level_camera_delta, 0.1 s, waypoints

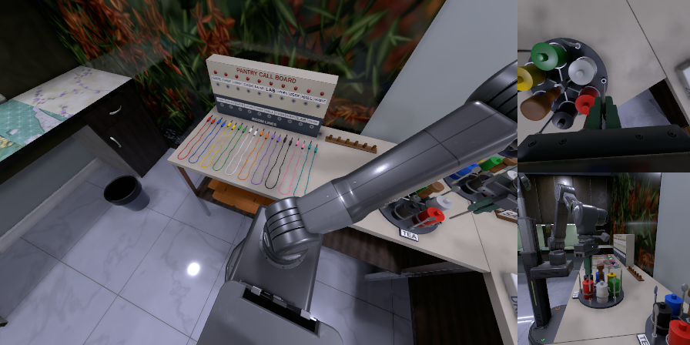R 704 529 222, 0 100 0, 61 0 -79, 5. Base. Camera 699, 0 82 57, 100 0 0

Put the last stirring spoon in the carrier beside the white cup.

R500506500500499500495 B500500500
